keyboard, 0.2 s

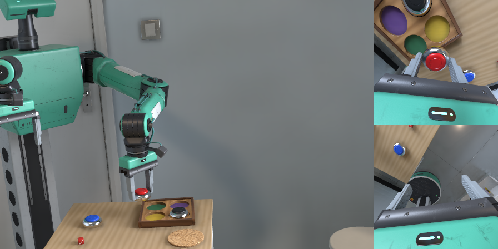R -490 393 1355, 0 100 0, -75 0 -66, 110. L -174 588 1443, -1 100 1, -70 0 -71, 58. Camera 669, -2 26 97, 100 6 0

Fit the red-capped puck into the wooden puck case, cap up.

L> d24 f7 s20 e1 x10
